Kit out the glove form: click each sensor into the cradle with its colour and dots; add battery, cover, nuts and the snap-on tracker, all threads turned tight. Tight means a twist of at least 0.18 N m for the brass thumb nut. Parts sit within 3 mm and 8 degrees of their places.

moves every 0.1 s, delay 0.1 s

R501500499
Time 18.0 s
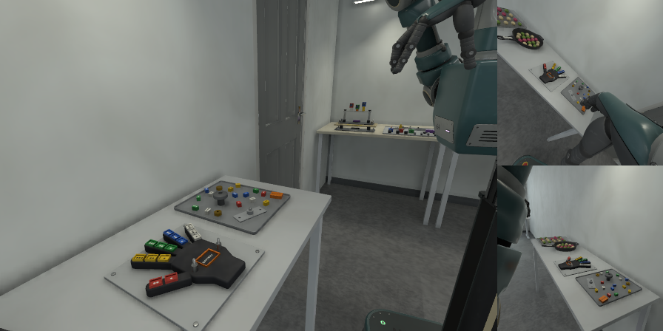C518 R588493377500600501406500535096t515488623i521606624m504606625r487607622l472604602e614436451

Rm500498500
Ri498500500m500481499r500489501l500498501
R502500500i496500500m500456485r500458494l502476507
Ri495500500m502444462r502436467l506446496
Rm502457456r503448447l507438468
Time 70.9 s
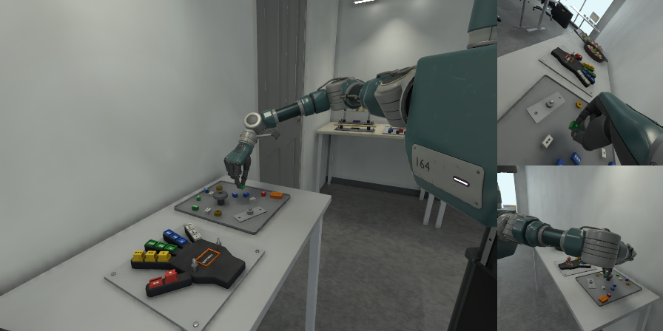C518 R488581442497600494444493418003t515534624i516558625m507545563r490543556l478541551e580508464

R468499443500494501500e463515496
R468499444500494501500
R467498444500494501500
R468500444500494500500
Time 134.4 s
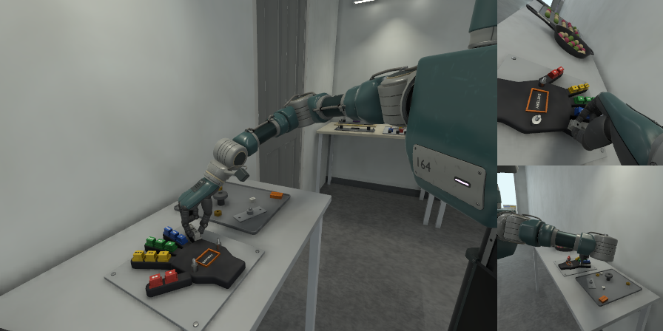C518 R462589386494600496414493449003t516535623i516561625m507545563r490542556l478542551e545520455

Rt500499500i500502500
Rt500499500i500503500
R502498498i500501500
R503489500500501500500
R506480506500503500500
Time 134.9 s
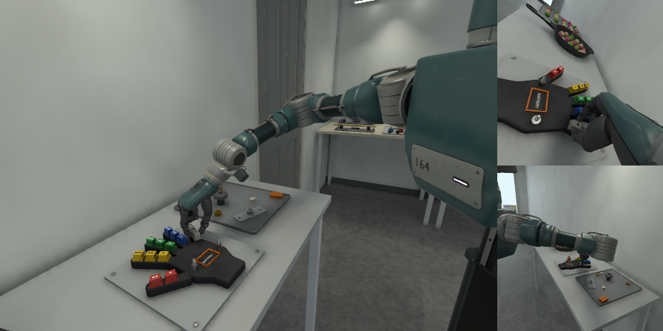C518 R462590386495600496414493449006t516533623i516564625m507545563r490542556l478542551e545520455

R517479523500511500500t500498500m500499504r500498502l500499501
R528483540500520500500t499497500i499500500m500498507r500498506l500500503
R535491551500530500500t499496501i499501500m500499507l501499504
R537496554500537500500m500500503l501498506
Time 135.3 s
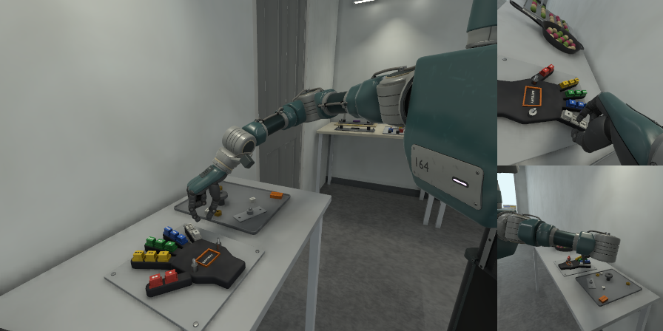C518 R468582396494600497407493464006t515532623i516563625m507544566r490541558l478541552e556516460

R537499554501540500500m499500502r500500502
R536500555501540500500m499500502r500500502l500499504
R536501555500540500500r500500502
R537503555500540499500m500500502r500500502
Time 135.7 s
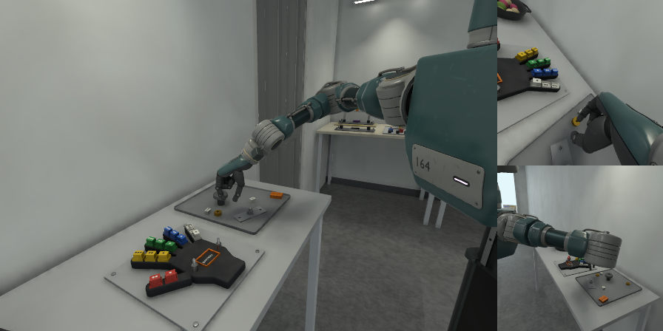C518 R482581418493600500401493513010t515529624i515564625m506543570r490540562l478539558e576510464

R535510552501537499500m500500502r500500502l501500501
R530517545501532499500m500500502r500500502e513498500
R519523529500522499500m500500502
R509524513500513499500
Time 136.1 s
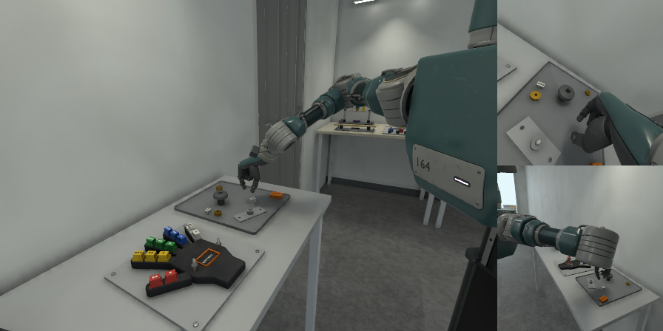C518 R496583441494600504423493564010t515529624i515565625m506543572r490540565l479539559e586506464

R503515504
R501505500501501500500
hold
hold
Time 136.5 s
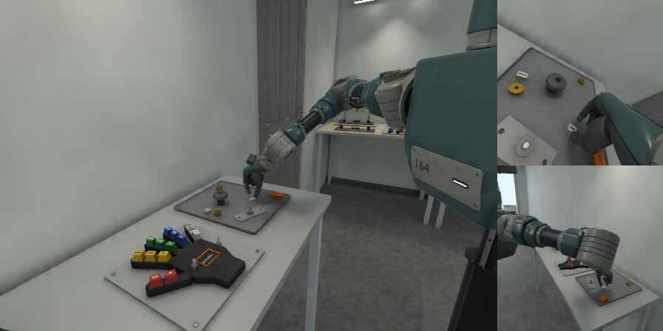C518 R500591447496600505435493576010t515529624i515565625m506543574r490540566l479539560e584508464

R501507499
R501513499t500503500i500498500
R500511499t500505500i500496500
R500506499
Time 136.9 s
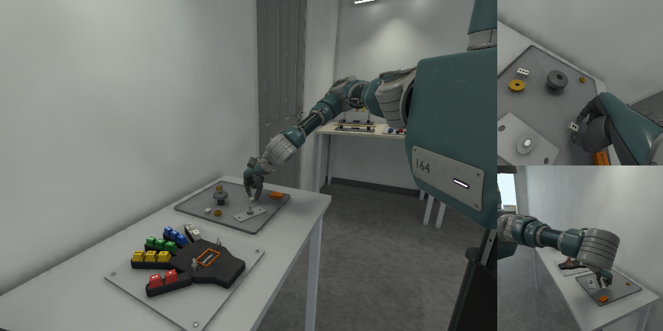C518 R500594447496600505435493576009t515530624i515564625m506543574r490540566l479539560e583509464

R501502498500501500500t500505500i500496500
Rt500504500i500496500
Rt500500499i500499500
Rt501504499i501496499l500500499
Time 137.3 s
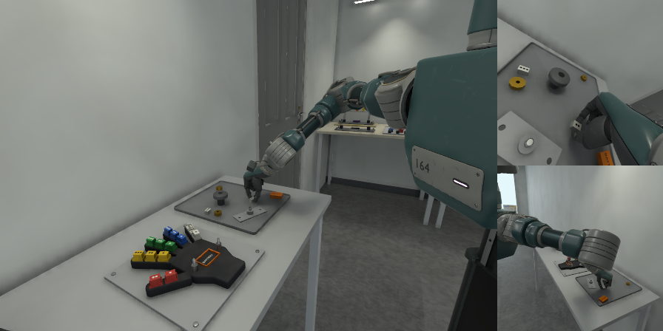C518 R500596447496600505435493576003t515534625i515561626m506543574r490540566l479539560e582509464

R501498499t501508497i501492497m500500497r500500497l500500497
R500488499500498500500t501510497i501491497
R498477496500496500500t501510497i501491497m500500497
R490468484500488500500m500500497r500500497l501501498
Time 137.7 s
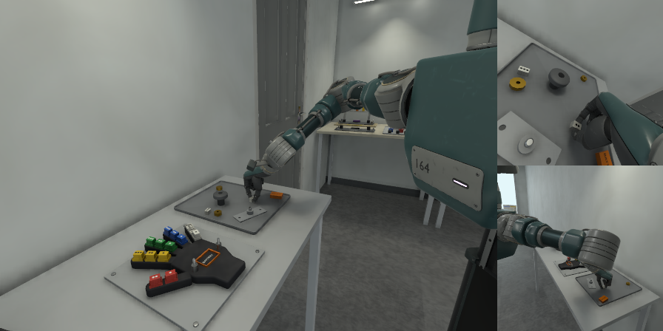C518 R500594447496600505435493575001t515535624i516560625m506543572r490540564l479539557e583509464

R480467471500479500500m500500497l501501498
R470477459500469500500m500500497r500500497l501501498
R463490451500463500500m500500497r500500497l500500498
R460497448500460501500
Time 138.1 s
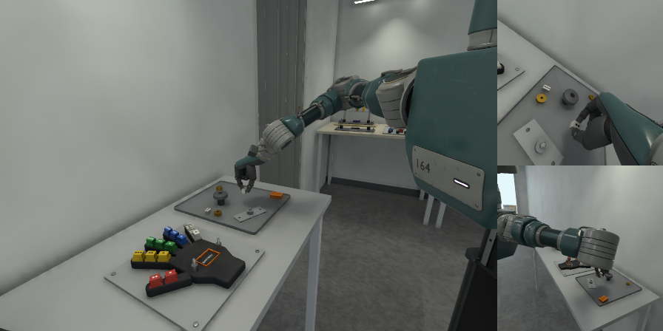C518 R492582436495600504415494553001t515535624i516560625m506543569r491540561l479540555e583508464

R459499447500459501500m500500497r500501497l500500498e465511498
R460499446500459500500e460508496
R460499447499460500500m500500497l500501498
R462501449499463501500
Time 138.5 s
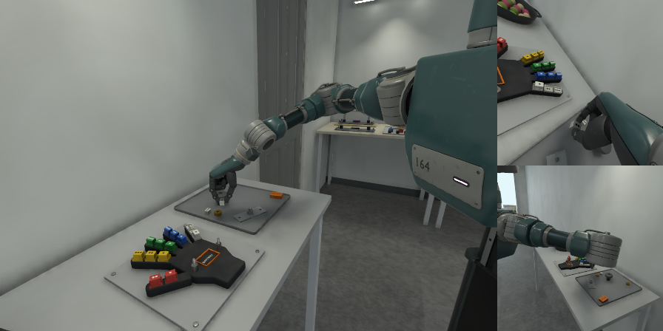C518 R474581413494600500400494496001t515535624i516560625m507544565r491541558l479540553e567513463

R465503454499467501500m500501498r499501499
R475507466500477501500
R485509478500488501500
R495507490
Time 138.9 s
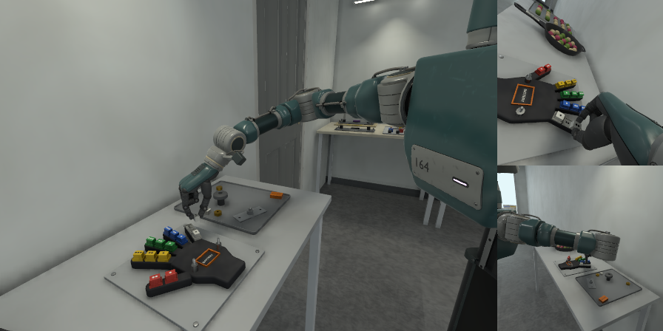C518 R460583394494600496413493451002t515535624i516560625m507544563r490542557l479541552e548517457

R499502496500499500500r500501499l500501499
R501500499
hold
R501501499
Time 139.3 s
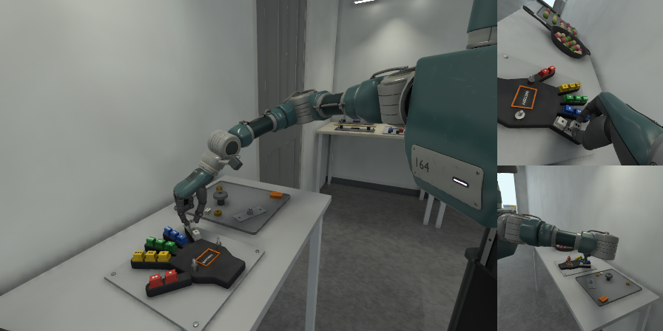C518 R458584392495600496415493448002t515535624i516560625m507545563r490542556l478542551e545518455

R501506499
R501511499500501500500
R501511499
R501508499
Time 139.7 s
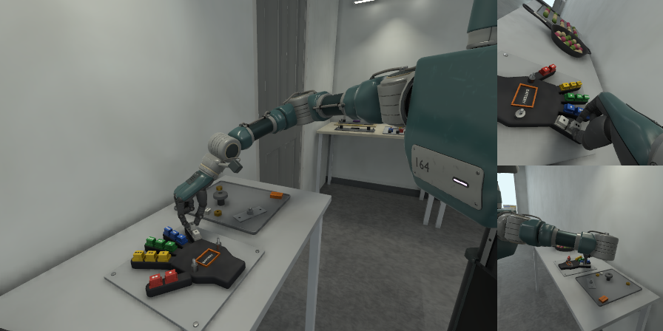C518 R458586392495600496415493448002t515535624i516560625m507545563r490543556l478542551e545519455

R501504499
hold
hold
R501502500t502518494i503483494m500500501r500500501l500499501
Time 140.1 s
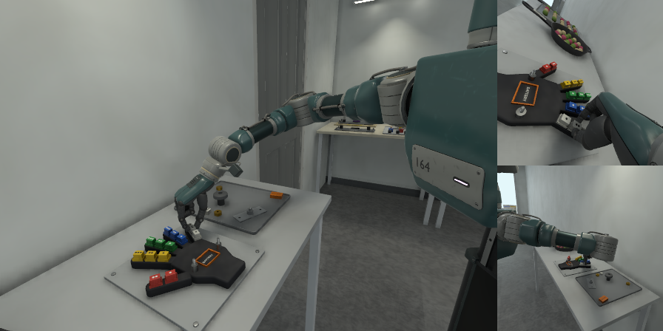C518 R458589392494600496415493448002t515535624i516559625m507545563r490543556l478542551e545519455

R502503500t503529487i505473487
R502505500t504533484i506469484
R502507500
R503510500m500500499r500501499
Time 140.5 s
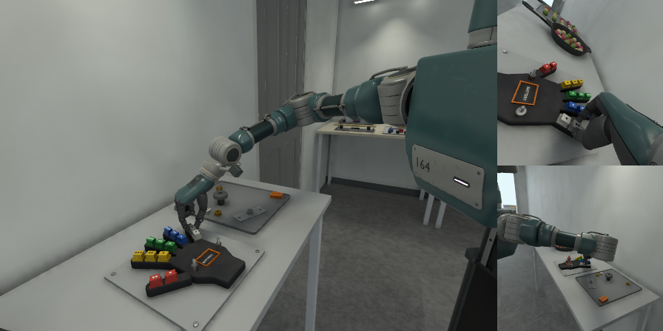C518 R458589392494600496415493448000t515536624i516559625m507545564r490542557l478541552e545519455

R503513500l501501499
R504515501
R504518501
R504520502
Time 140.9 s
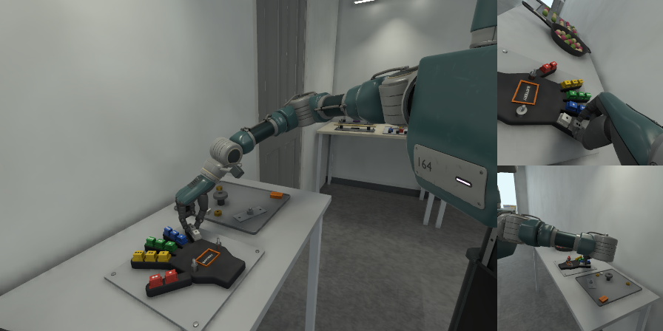C518 R458589392493600495415491449000t515537623i516559625m507545563r490543556l478542551e545520455

R504521502
hold
R503519501
R502514500
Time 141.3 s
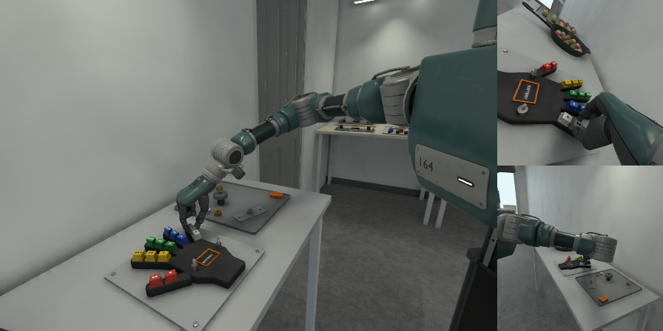C518 R459590392492600495415490449000t515538623i516560625m507545563r490543556l478542551e546520455

R501509500t503523490i504475489
R501505499t501508497i501491497
R500502498t500500499i500501500
R501501498t500499500
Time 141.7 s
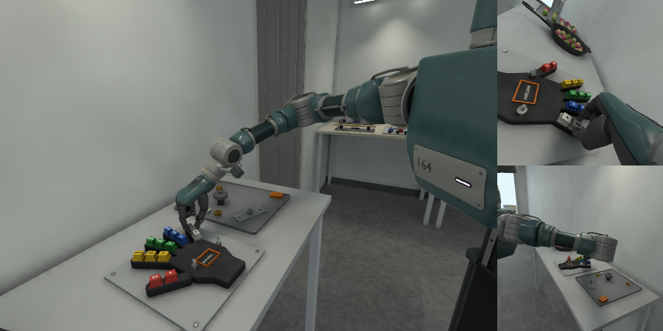C518 R458590392493600495415492449000t515537623i517560625m507545563r490543556l478542551e545520455

R501501499i500502500
Rt500499500i500502500
Ri500503500
R501499499e499496500
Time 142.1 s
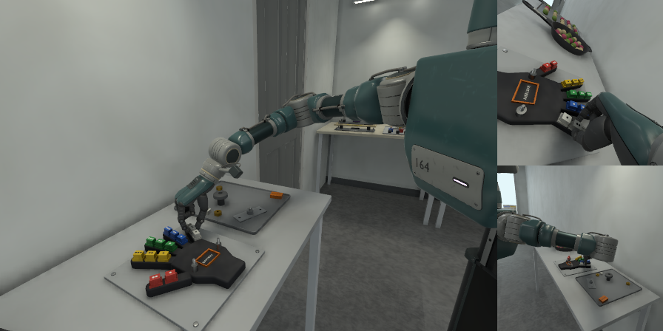C518 R458590392495600496415493448004t515534623i516562625m507545563r490543556l478542551e545520455

R501493499t500499500i499500500
R501486500500499500500i500499500
R502485503500494500500
R502486506500488500500t500497501i500499500m500499512r500497510l500497509
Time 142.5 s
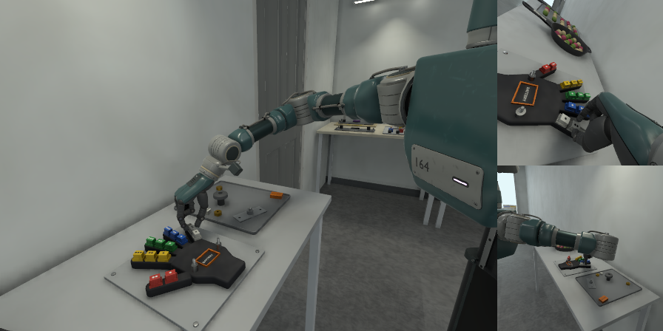C518 R458587393495600496415493448006t515533623i516564625m507544563r490543556l478542551e545518455

R502489511500482500500t501501500i500497499m500499511
R503492515501476500500t500498501i499500500m499500510
R503494519501470501500t500504499i500496499m499501502e498510498
R503494521500466500500t501510497i501491497m500500497r500500498l501501498
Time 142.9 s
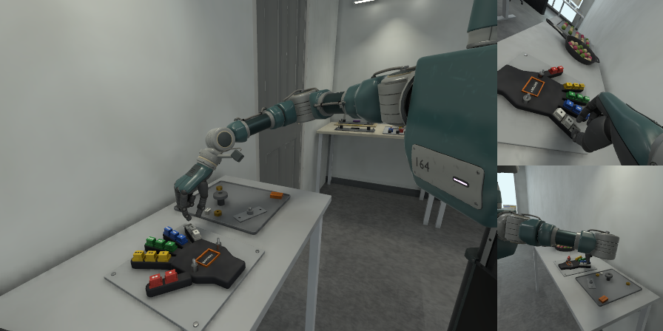C518 R459583398496600495431494428005t515533624i516562625m507543573r490540565l478539559e547517456

R503496522499463500500t500498501i500501501m500500501r500500501l501500500
R503497522499461501500r500500501
R503499523500460500500t499493502m500500502
R504500524501460500500
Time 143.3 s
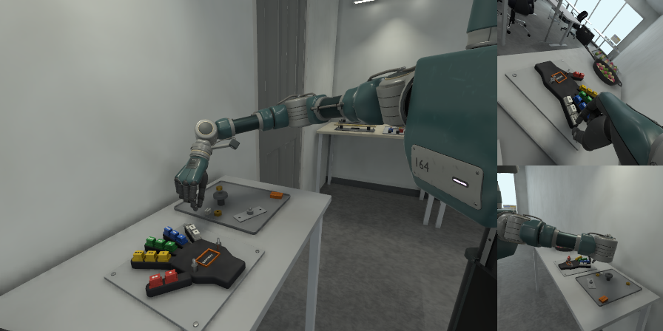C518 R460581407499600492477492403003t515534624i516561625m506543574r490540566l479539559e541521453

R504501523501461500500e465501476
R504503523501461500500e462496472
R503505523501461500500e461497467
R503507521502461500500e461499464
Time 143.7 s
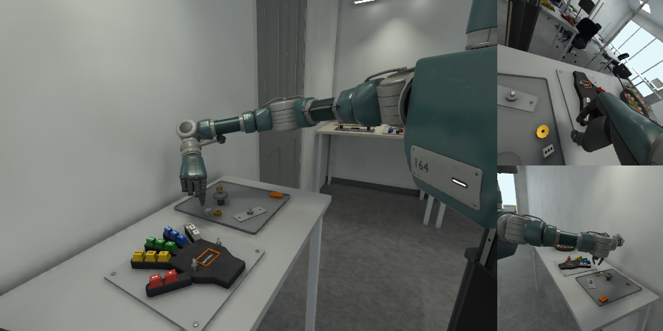C518 R461582418503600492534492406007t515531624i516563626m506543574r490540566l479539559e528522443

R503509517502462499500
R503510514502464499500
R503511510502469500500
R503512506502476500500e485500477
